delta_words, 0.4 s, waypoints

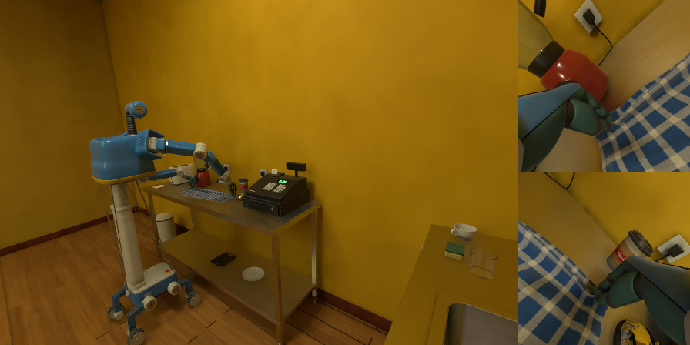R -261 642 2036, 2 100 5, 53 -5 84, 0, tips 14 38 126, 21 50 125, 6 48 126. L -692 638 2315, 3 100 5, -53 5 -85, 0, tips 13 -40 125, 22 -50 125, 6 -51 126. Base. Camera 656, -1 22 98, 100 6 0

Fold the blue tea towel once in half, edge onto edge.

R right 4 up 4 near 1 tipnear 6 tipleft 3t505534484i498479490m499489494 L up 1 tipnear 6 tipleft 4 open 1t505468485i497520491m499511494 B500500500
